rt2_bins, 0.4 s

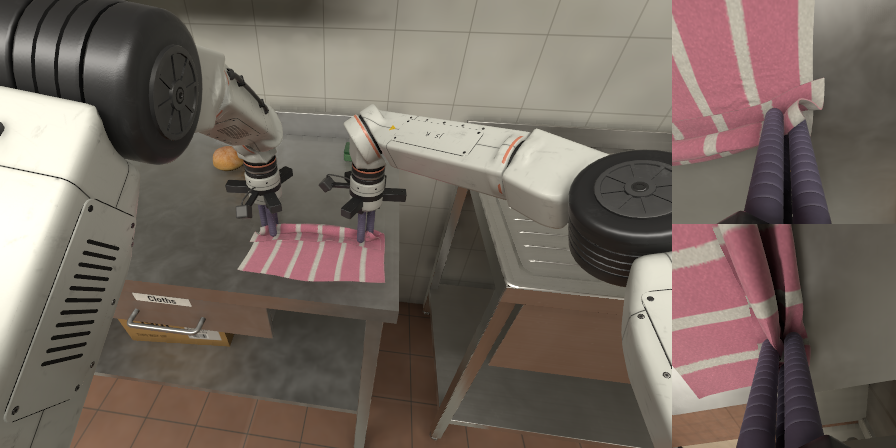R 714 30 894, 1 0 -100, 83 56 0, 9. L 706 241 894, 1 0 -100, -6 100 0, 8. Camera 140 12 1418, 75 11 -65, 14 -99 0

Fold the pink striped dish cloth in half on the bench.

0 125 126 127 129 128 128 188 124 130 127 128 129 128 186
